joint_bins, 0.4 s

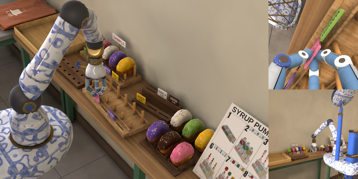R joints 11 31 39 119 -33 47 52, 416 113 64, -6 -11 -99, 100 -6 -6, 2, tips 0 -10 148, 6 6 147, -7 6 146. Torso joints 509. Base. Camera -319 -1092 1170, 49 62 -61, 80 -60 3

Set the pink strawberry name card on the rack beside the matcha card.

142 123 130 143 128 101 121 0 128 128 128 128 128 128 128 128 128 128 128 128 128
